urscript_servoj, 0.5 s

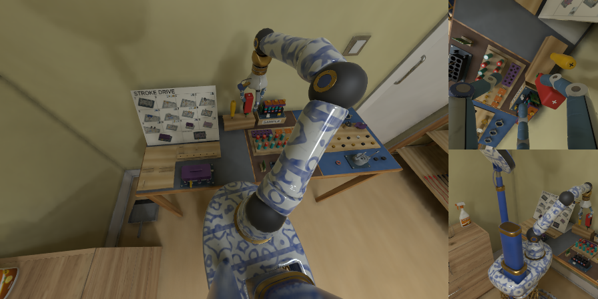R joints 53 36 57 83 -30 77 14, 536 -143 238, 0 1 -100, 99 -16 0, 70, tips 0 -48 147, 36 20 147, -34 19 147. Torso joints 519. Base. Head -14 57. Camera 7 133 720, 52 -13 -84, -25 -97 0
servoj([0.9324, 0.6343, 0.9958, 1.4410, -0.5269, 1.3497, 0.2419])
rq_move(130)
set_thumb([0.000, -0.048, 0.147])
set_index([0.036, 0.020, 0.147])
set_middle([-0.034, 0.019, 0.147])
set_torso([0.519])
set_base([0.000, 0.000, 0.0000])
set_head([-0.2513, 1.0007])

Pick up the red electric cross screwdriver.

servoj([0.6636, 0.8521, 0.8918, 0.9632, -0.6264, 1.5599, 0.1401])
rq_move(151)
set_thumb([0.000, -0.038, 0.146])
set_index([0.032, 0.019, 0.147])
set_middle([-0.032, 0.018, 0.147])
set_base([0.000, 0.000, 0.0001])
set_head([-0.2534, 1.0001])
